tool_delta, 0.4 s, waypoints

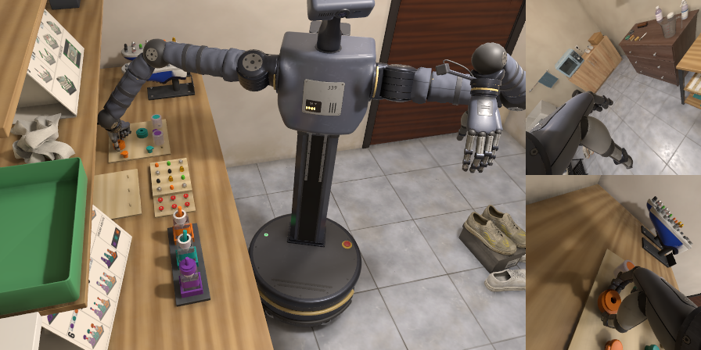R -567 1159 1443, 0 100 0, -10 0 100, 41, tips 15 17 124, 24 73 125, 6 74 125, -10 40 66, -21 40 59. L 499 713 866, 0 100 0, 15 0 99, 96, tips 15 12 123, 21 -106 124, 4 -106 125, -13 -107 122, -28 -104 102. Base. Camera 1184, 1 68 74, 100 -1 0

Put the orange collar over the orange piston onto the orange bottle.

R498497479500500500483t502524495i498486497m499489497r500500496l501500497 L500500500 B500500500
